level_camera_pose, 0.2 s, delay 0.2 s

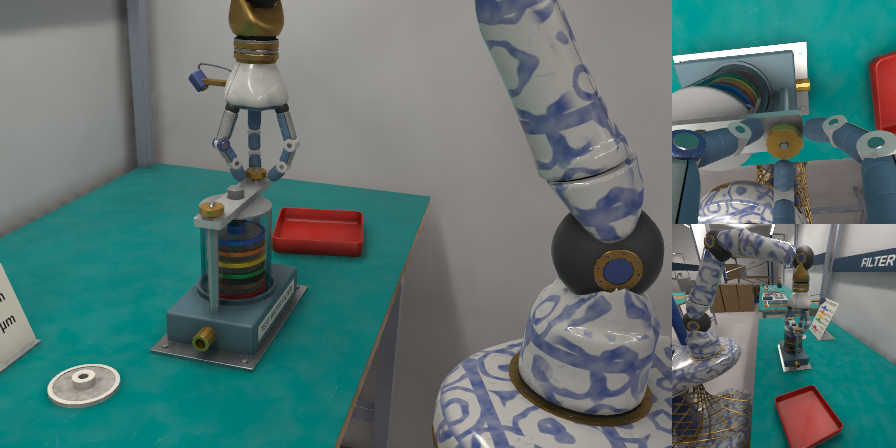R -100 273 899, 0 100 -1, 77 0 64, 37, tips 0 -27 146, 23 13 146, -23 13 147. Base. Camera 475, 2 36 93, 100 -5 0
R475568475500600499577500564037t500500500i500500500m500500500 B500500500

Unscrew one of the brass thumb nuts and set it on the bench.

R475568475500600500599500510027t500506500i495497500m505496500
